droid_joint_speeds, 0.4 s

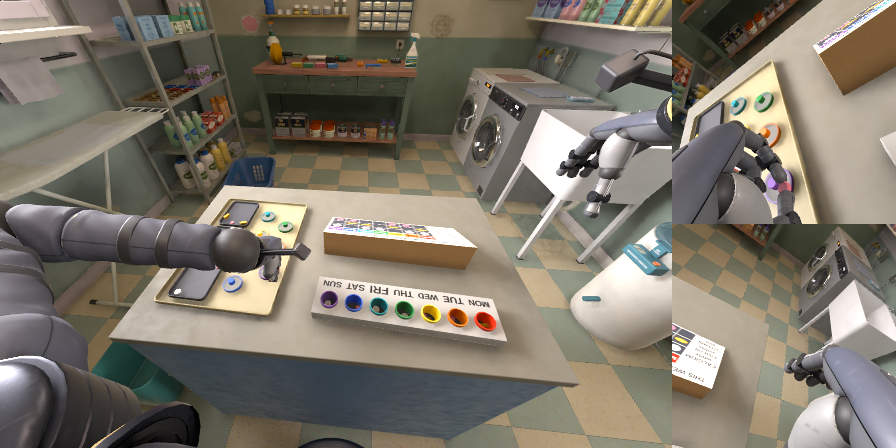R joints 92 45 -57 101 -113 101 -133, 568 -221 340, 0 0 -100, 100 0 0, 96, tips 15 -12 123, 21 106 124, 4 106 125, -13 107 122, -28 104 102. L joints 94 73 -113 138 38 -77 96, 426 291 68, 0 0 -100, -94 -35 0, 2, tips 18 -34 106, 18 -57 107, 7 -45 63, -10 -42 56, -22 -42 51. Torso joints 661. Base. Head 20 42. Camera 129 29 559, 70 25 -67, 34 -94 0

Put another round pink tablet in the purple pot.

[0.00, 0.00, 0.00, 0.00, 0.00, 0.00, 0.00, 0.00, 0.000, 0.000, 0.000, 0.000, 0.000, 0.000, 0.000, 0.000, 0.000, 0.000, 0.000, 0.000, 0.000, 0.000, 0.000, -0.14, -1.04, 0.16, -0.07, 0.26, -0.79, 1.05, 1.00, 0.000, 0.000, 0.000, 0.000, 0.000, 0.000, 0.000, 0.000, 0.000, 0.000, 0.000, 0.000, 0.000, 0.000, 0.000, -0.001, 0.000, 0.000, 0.000, 0.00, 0.00]
